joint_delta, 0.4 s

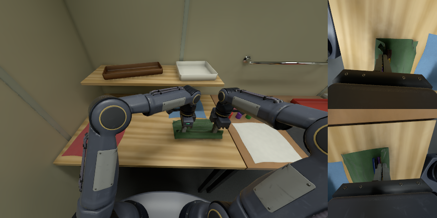R joints 1 14 1 97 -21 73 -83, 423 -280 57, -6 0 -100, -100 0 6, 2. L joints -36 47 14 72 -22 80 -35, 425 -111 62, -4 0 -100, 100 0 -4, 2. Torso joints 309. Base. Head 0 42. Camera 56 -1 549, 74 0 -67, 0 -100 0

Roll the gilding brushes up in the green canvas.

R502557497439511577491502 L523540509442531555471502 B500500500 E500500
